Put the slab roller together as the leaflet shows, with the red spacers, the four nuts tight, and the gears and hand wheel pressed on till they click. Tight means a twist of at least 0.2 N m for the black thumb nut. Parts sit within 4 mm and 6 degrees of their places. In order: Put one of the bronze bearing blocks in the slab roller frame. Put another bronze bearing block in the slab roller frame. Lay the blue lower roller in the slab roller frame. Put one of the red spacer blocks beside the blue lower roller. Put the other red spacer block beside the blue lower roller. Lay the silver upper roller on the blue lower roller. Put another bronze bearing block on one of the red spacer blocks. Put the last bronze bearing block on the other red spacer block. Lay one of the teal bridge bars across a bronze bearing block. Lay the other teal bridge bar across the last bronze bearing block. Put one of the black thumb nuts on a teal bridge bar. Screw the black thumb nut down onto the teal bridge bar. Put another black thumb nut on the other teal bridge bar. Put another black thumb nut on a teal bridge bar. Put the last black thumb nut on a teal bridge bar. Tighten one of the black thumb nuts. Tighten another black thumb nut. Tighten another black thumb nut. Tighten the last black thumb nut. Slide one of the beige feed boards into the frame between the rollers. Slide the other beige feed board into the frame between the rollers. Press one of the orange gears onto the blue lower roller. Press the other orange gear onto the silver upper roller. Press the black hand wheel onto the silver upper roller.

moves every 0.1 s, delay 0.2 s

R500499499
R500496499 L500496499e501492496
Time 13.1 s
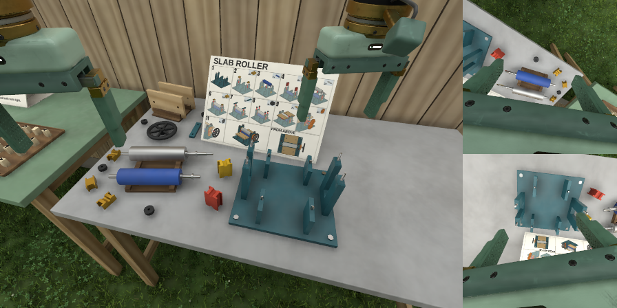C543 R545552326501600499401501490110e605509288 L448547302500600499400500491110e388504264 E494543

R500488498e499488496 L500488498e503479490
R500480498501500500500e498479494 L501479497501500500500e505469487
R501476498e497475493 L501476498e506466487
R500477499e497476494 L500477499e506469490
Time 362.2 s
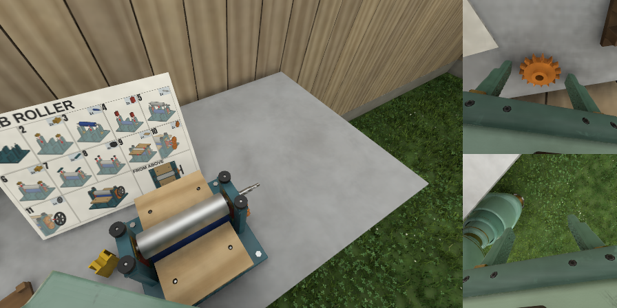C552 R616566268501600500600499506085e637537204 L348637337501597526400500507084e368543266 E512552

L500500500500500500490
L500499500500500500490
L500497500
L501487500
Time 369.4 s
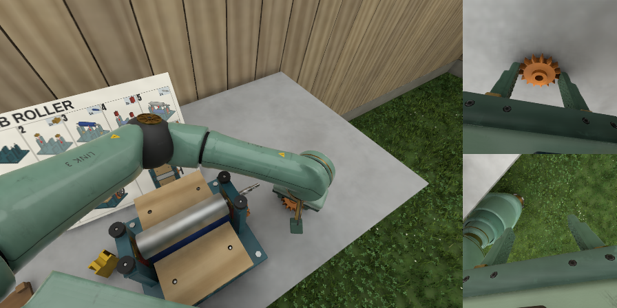C552 R616566268500600500600499506085e637537204 L542637313513596523412500548063e465570309 E512552

L500500500500500500523
hold
hold
hold
L499499499
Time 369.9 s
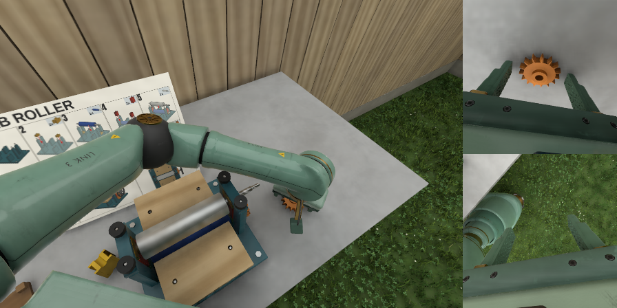C552 R616566268501600500600499506085e637537204 L542637314513596523412500548086e465570309 E512552

L498490498
L498478497
L498468496
L496462496
L491453497
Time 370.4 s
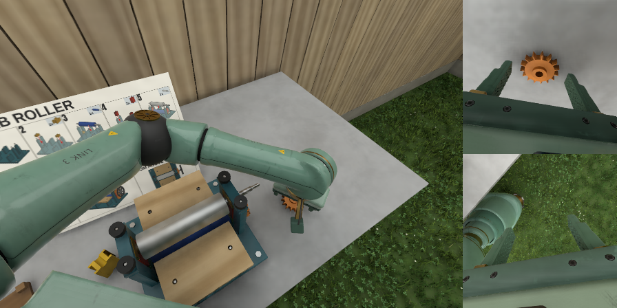C552 R616566268500600500600499506085e637537204 L542633313513596523413500548086e465567310 E512552

L485444499499500501500
L474441499498500502500
R499499500 L463443500497500502500
R493504505500498500500 L452450501496500502500
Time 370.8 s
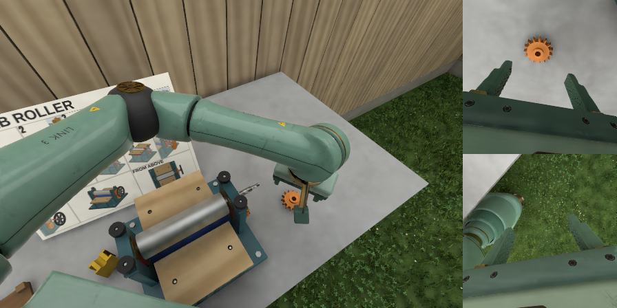C552 R616566268500600500600500506085e637537204 L537611312513597523413500549086e459551316 E512552

R485511511500496499500 L445457501496500503500
R476520519499492499500 L440463501496500503500
R468526526498488498500 L437468500496500503500e442475496
R460531530497483498500e499473547 L434472500496500503500e436483491
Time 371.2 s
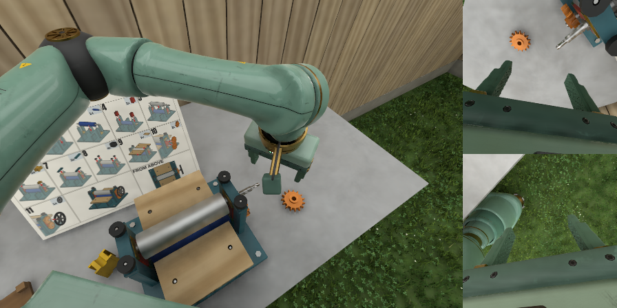C552 R613568270501600500600499509085e637536206 L521593312511598519413500549086e445539320 E512552

R455533531496480498500e493466556 L432476501495500503500
R454532530497477498500e486465561 L431480501495500504500
R453532529497475499500e479468564 L431481501496499504500
R453532528498472501500e472474564 L430483500496499503500
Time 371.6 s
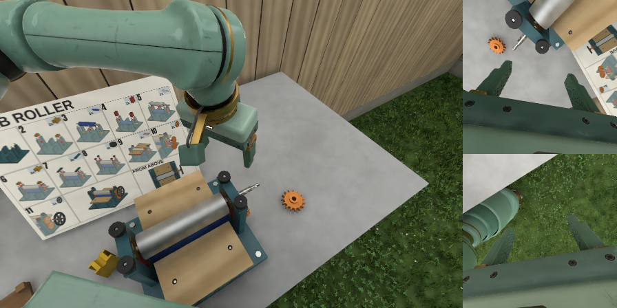C552 R598581282504600496595497531085e636525225 L494581312509599514413501549086e418531316 E512552

R452532528499470503500e469487561 L430485500496500503500
R451532528501468504500 L429487501496500503500
R450533528502466505500 L430489501496500503500
R449532528503467505500 L430490500496500503500
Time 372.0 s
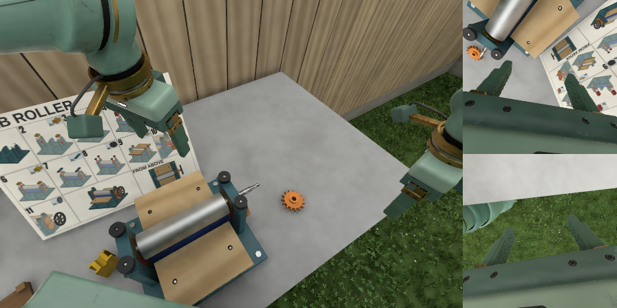C552 R576596295506600493572500569085e622515258 L462573312505600508413500549086e386530296 E512552

R452529526503471505500e469519540 L431490500496500503500
R468518517503481503500e481517524 L451494500
R487507506502492502500 L478497499
hold
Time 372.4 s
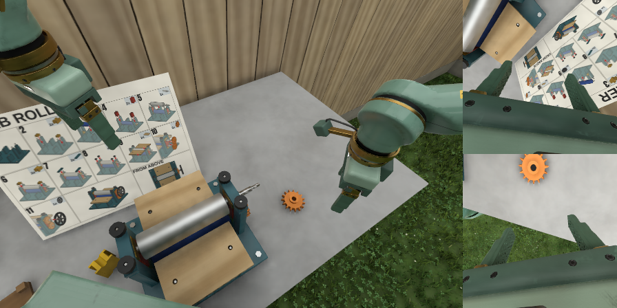C552 R556609306502600497536502593085e610522274 L435569312503600503413501549086e372533276 E512552

L501499500
R500499500
hold
R500499500
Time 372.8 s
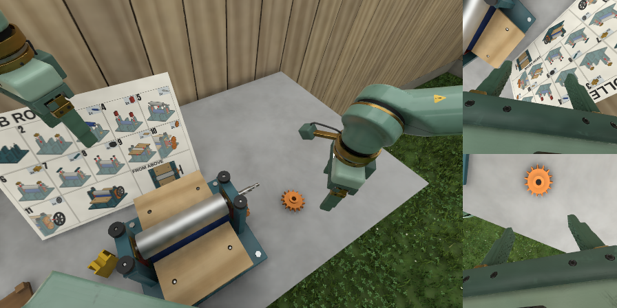C552 R555609307501600499533501594085e610522274 L432568312502600503413500549086e371533275 E512552

R500498500 L500500500
hold
R499499500
hold
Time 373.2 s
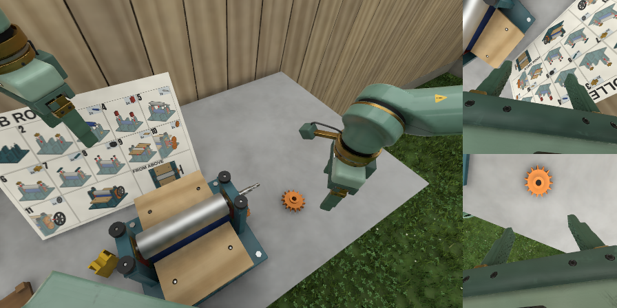C552 R555609307501600499533501594085e610522274 L432569312501600502413500549086e371533275 E512552

hold
E495500
E474500
E443500
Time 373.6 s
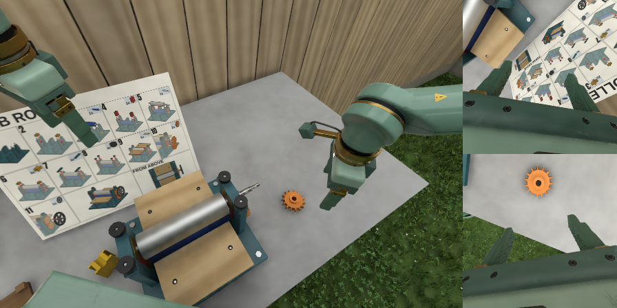C552 R555609307501600499533501594085e610522274 L432569312501600502413500549086e371533275 E512552

E415500
E403500
E414500
E442500
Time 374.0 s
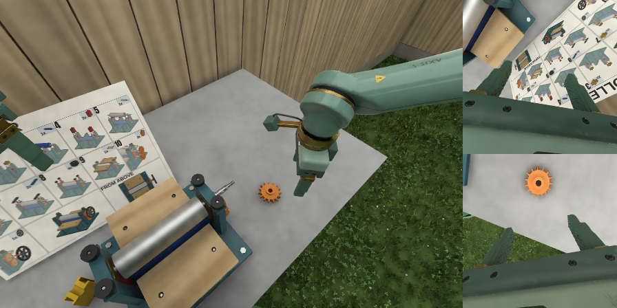C552 R536609317501600499510501599085e597522298 L415569294501600503404500527086e364533244 E499552

hold
hold
hold
hold
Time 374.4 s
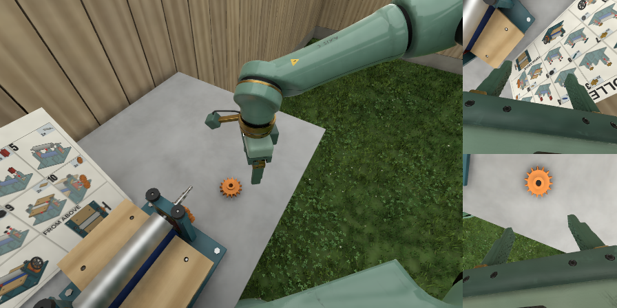C552 R513609323501600500486501599085e577522320 L402569271500600503400500503086e365533210 E484552

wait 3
R501500500 B500500501
R502500500 B500500503
R504500500500501500500 B499500505
R506499500 B499501506
R507499500500502500500 L500500499 B499501508
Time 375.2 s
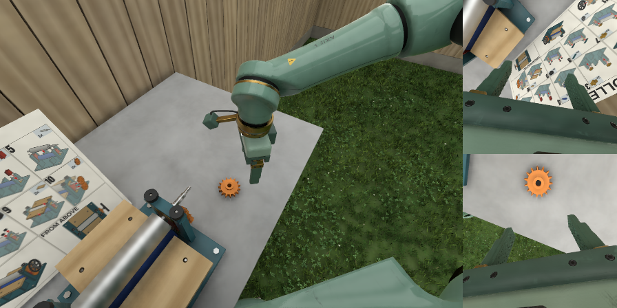C552 R513609323501600499485501599085e577522320 L401569270500600503400500502086e365533209 E484552

R508500501500502500500 B499501510
R510500501500503500500 B499501512
R512500500500503500500 B499501514
R513500500500503500500 B498501515
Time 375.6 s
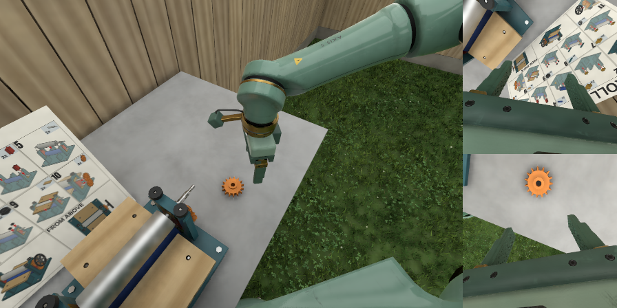C552 R516609323501600499488501599085e580522319 L401569270500600503400500502086e365533208 E484552

R514500500500503500500 B498501517
R516499500500504500500 B498501518
R517499500500504500500e516503494 B498502520
R517499500500504500500e516504494 B497502521
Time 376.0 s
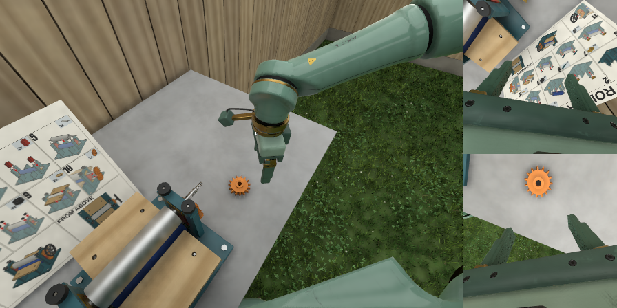C552 R521609324501600499492501600085e585521318 L401569270500600503400500502086e365533209 E484552

R518500499500504499500 B497502522
R519500499500505500500 B497501522
R520500499500505500500 B497502523
R521500499500505500500 B497502524
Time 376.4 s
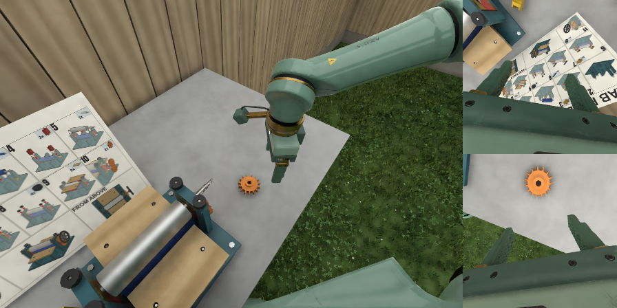C552 R528609324501600499498501600085e592522315 L401569270500600503400500502086e365533209 E484552

R520499498500505500500 B497502525
R520499497500505499500 B497502525
R521500497500505499500 B497502526
R521500497500505500500 B497502526
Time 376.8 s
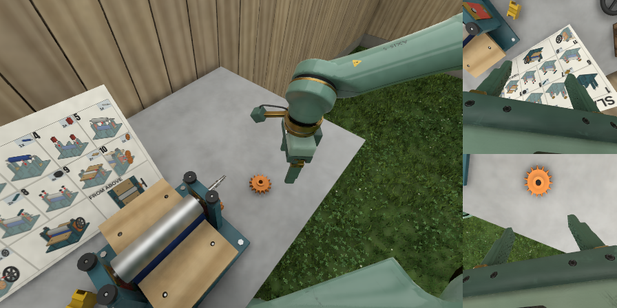C552 R537609323501600499506501600085e601522310 L401568270500600503400500502086e365533208 E484552

R521500497500505500500 B497502525
R521500496500505500500 B497502525
R520500495500505500500e519506485 B497502525
R519499495500505500500e517507485 B497501524
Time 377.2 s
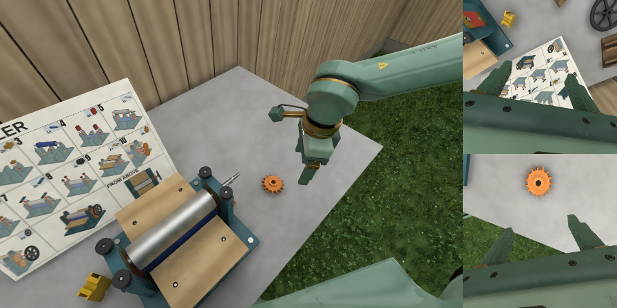C552 R545609322501600499512501599085e608523305 L401568270500600503400500502086e365533209 E484552

R519499495500505499500e517506485 B497501523
R519500496500505499500 B498502523
R518500495500504500500 B498502522
R516500495500504500500 B498502521
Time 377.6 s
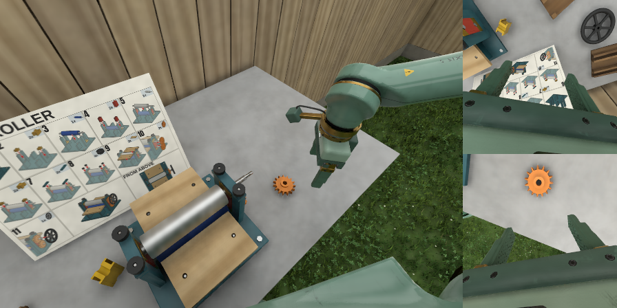C552 R554609320501600499520500598085e616526298 L401569270500600503400500502086e365533208 E484552

R515500495500504500500 B497501520
R515500495500504500500 B498501518
R513500496500503500500 B498501517
R512500496500503499500 B498502515
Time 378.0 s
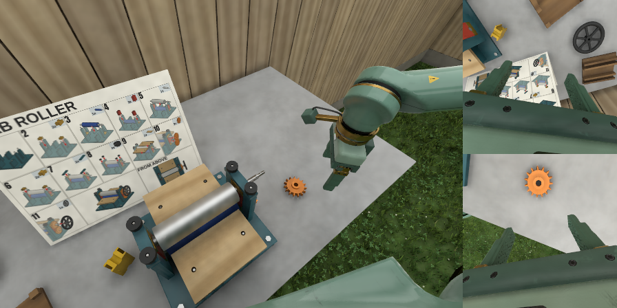C552 R560609318501600499525500597085e622528292 L401569270500600503400500502086e365533209 E484552

R510500496500503499500 B498501514
R509499496 B499501512
R508500497499502500500 B499501510
R507500498 B499501508
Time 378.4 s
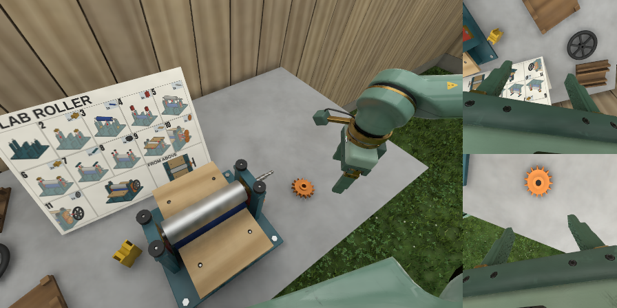C552 R565609317501600500530500595085e626532286 L401569270500600503400500502086e365533209 E484552

R505500498500502500500 B499500507
R504499498 B499500505
hold
B500500501
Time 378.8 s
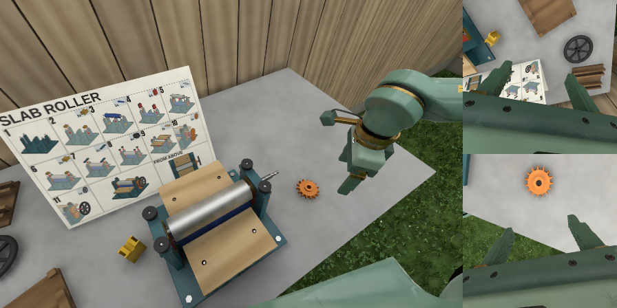C552 R568609316501600499532501595085e628533283 L401569270500600503400500502086e365533209 E484552

R500500500 B500500502
R502500499 B500501503
R504500498500501500500 B500501505
R505499497 B500501507
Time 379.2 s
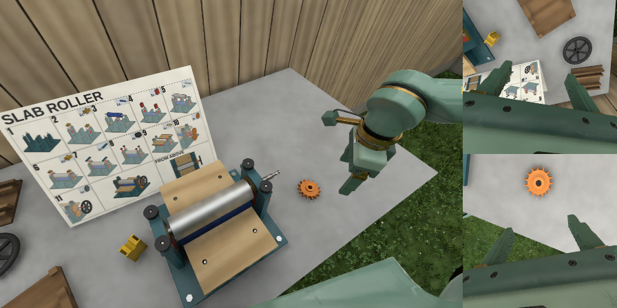C552 R568609316501600499532501595085e628534282 L401569270500600503400500502086e365533209 E484552

R507499497500502500500 B499501509
R509500496500502500500 B499501510
R510500494500503500500 B499501512
R512500494500503500500 B499502514
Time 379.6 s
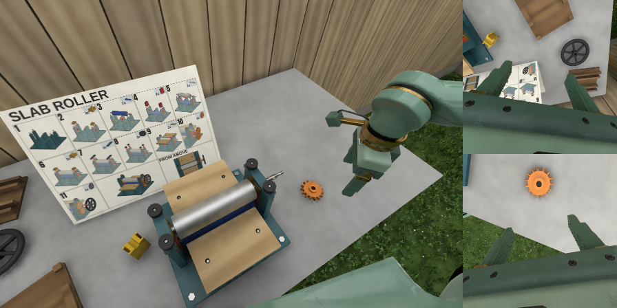C552 R571609315501600499534501594085e630536278 L401569270500600503400500502086e365533208 E484552

R513500494500503499500 B499502516
R513500493500503499500 B499502517
R514500493500504500500 B499502519
R516500492500504500500 B499502520
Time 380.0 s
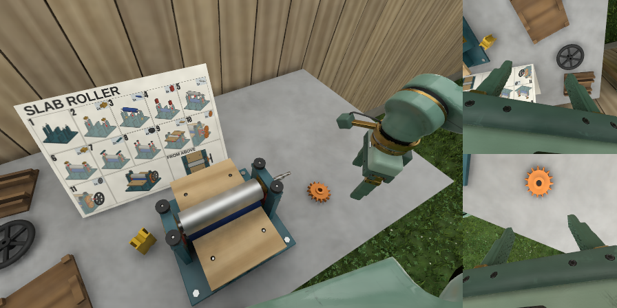C552 R575609313501600499538501593085e633541272 L401569270500600503400500502086e365533209 E484552

R517499491500504500500 B499503521
R517500490500504500500 B499503522
R517500489500505499500 B498503523
R518500489500505499500 B498503523
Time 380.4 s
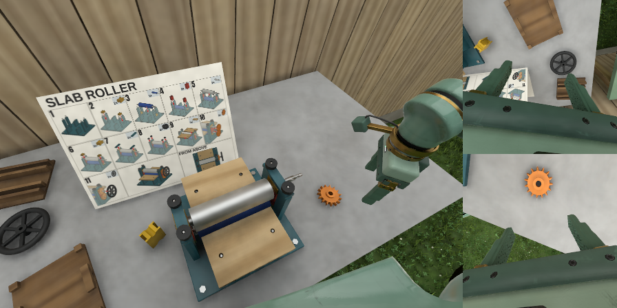C552 R581609309500600499543500590085e635549262 L401569270500600503400500502086e365533209 E484552

R519500488499505500500 B498503524
R518500487499505500500 B499503525
R518500487500505499500 B499503525
R518500487500505499500 B498503525
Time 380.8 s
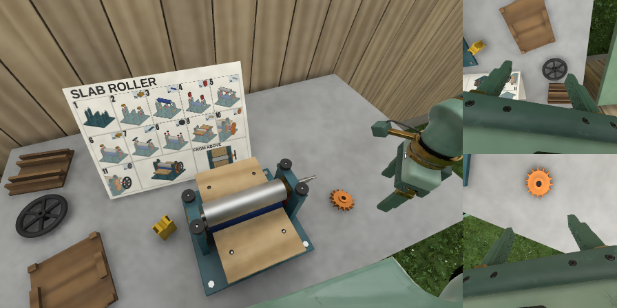C552 R589609305500600499549501587085e636554251 L401569270500600503400500502086e365533209 E484552

R518500487500505500500 B498503526
R518500486500505500500 B498503526
R517500486500505500500 B498503525
R517500486500505499500 B498503524
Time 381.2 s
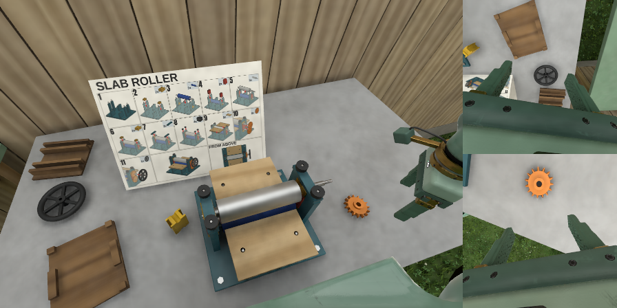C552 R597609299500600499556501583085e634558238 L401569270500600503400500502086e365533208 E484552

R517500486499505499500 B499503524
R516500486499505500500 B499503524
R515500487500504500500 B498502523
R514500486500504500500 B498502522
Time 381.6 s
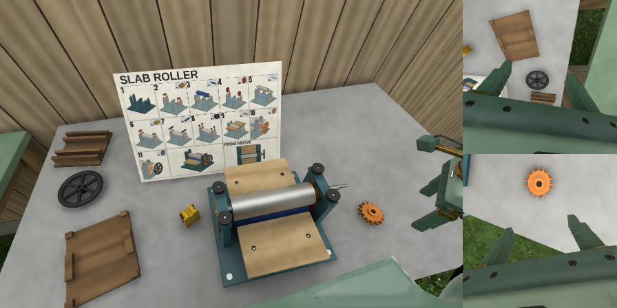C552 R604609293501600499562501578085e632558228 L401569270500600503400500502086e365533208 E484552

R513500487500504500500 B499503521
R512500488500504500500 B499503519
R510500489500504499500 B499502518
R510500489500503500500 B499502517
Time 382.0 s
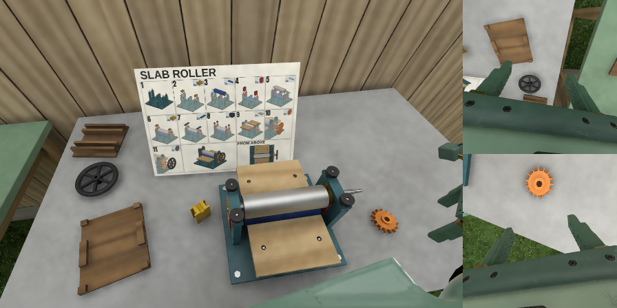C552 R610609288500600499567501575085e630558219 L401569270500600503400500502086e365533208 E484552

R510500490500503500500 B499502516
R508500491500503500500 B499502514
R507500492 B499501512
R506500493500502500500 B499501510
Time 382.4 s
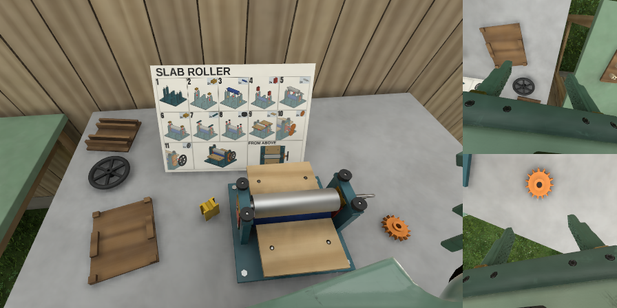C552 R613609284500600499570501572085e628557214 L401569270500600503400500502086e365533209 E484552

R505500494 B499501508
R504500496499502500500 B500501507
R502500497 B500501505
R501500499
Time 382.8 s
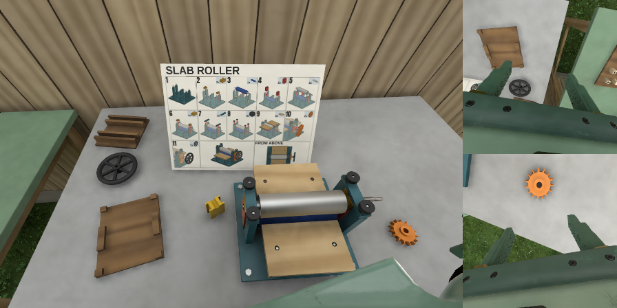C552 R616609281500600499572500570085e626557210 L401569270500600503400500502086e365533209 E484552

R501500499
hold
hold
hold
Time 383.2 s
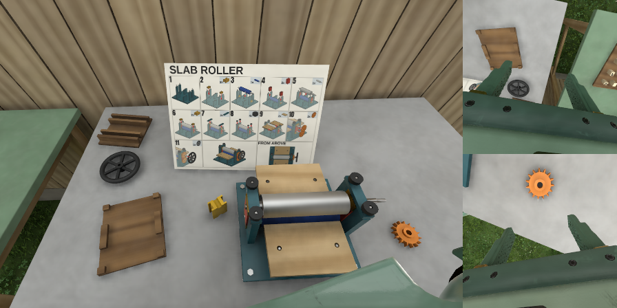C552 R617609280500600498572501569085e626557210 L401569270500600503400500502086e365533209 E484552

R496505505500497500500e501507505
R492511511501494500500e501515511
R490515515501493500500e503514516
R490516516501492500500e504511516
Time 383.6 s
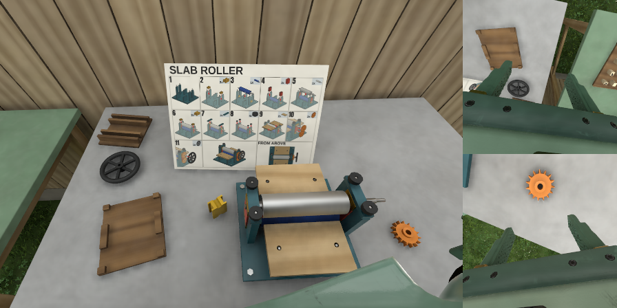C552 R615612282500600499570501572085e626560212 L401569270500600503400500502086e365533209 E484552

R492512513501493500500
R494508508501496500500
R497504503501498500500
hold
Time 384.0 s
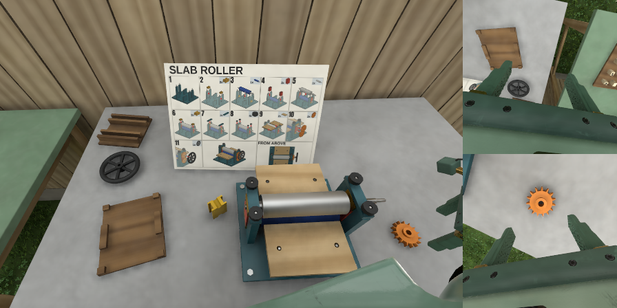C552 R612617288501600500563500578085e628563217 L401569270500600503400500502086e365533209 E484552

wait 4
R500500500
hold
hold
R499513504
R498526507499499501500
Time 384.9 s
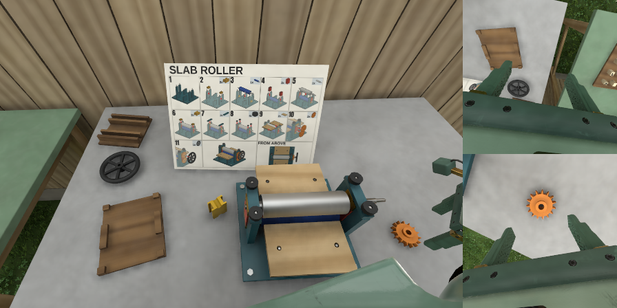C552 R612618288500600500562500578085e628563217 L401569270500600503400500502086e365533209 E484552

R498535507
R498536505
R498532502
R499524500e494513500
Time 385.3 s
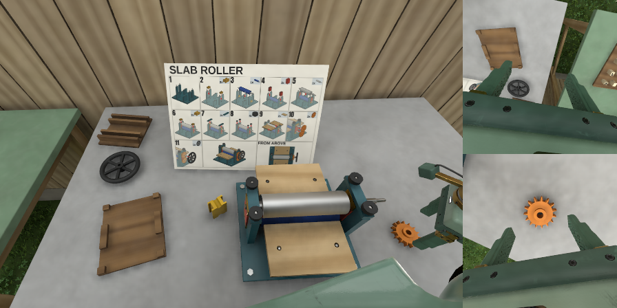C552 R611629290500600499562501579085e627568221 L401569270500600503400500502086e365533209 E484552

R500513500e495509499
hold
R500500500
hold
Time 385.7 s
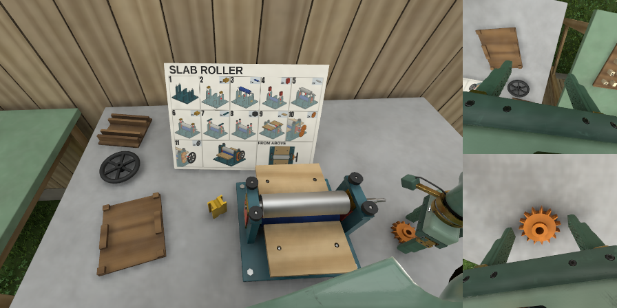C552 R610638291499600499562501579085e626572221 L401569270500600503400500502086e365533209 E484552

R500500500500500500460
R500500500500500500460
R500500500500500500460
R500499500500500500490
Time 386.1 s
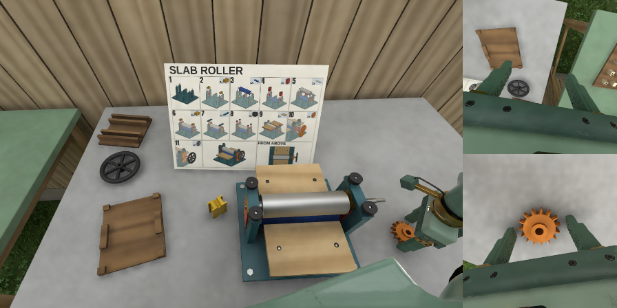C552 R610638291500600499562501579063e626572221 L401569270500600503400500502086e365533209 E484552

R500499500500500500490
R500500499500500500490
R500498499
R500488500
R500478500500500503500
R496475499497501513500
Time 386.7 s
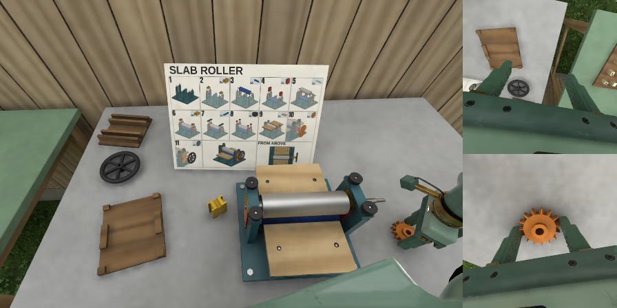C552 R610637290499600499562501579062e626571221 L401569270500600503400500502086e365533209 E484552

R492475499493503524500
R489477502492504531500e503502511
R486478505492505534500e501508513
R484480507494505535500
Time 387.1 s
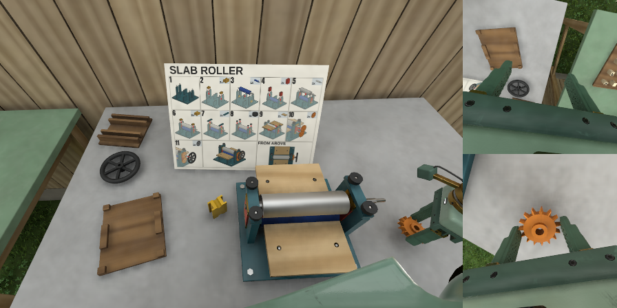C552 R609628290482598495562515577062e627569222 L401569270500600503400500502086e365533209 E484552

R484481508497505535500
R485483508500504535500
R485484508502503535500
R486484509503502535500e494517513
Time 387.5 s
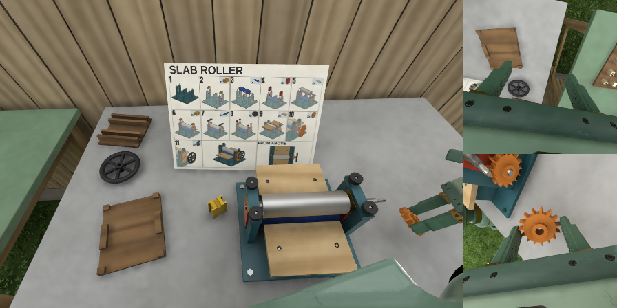C552 R602619293433573491548553570062e627573228 L401569270500600503400500502086e365533209 E484552

R487484509504501535500e493518516
R487485508504500534500
R486485506504500531500
R487489504503500524500
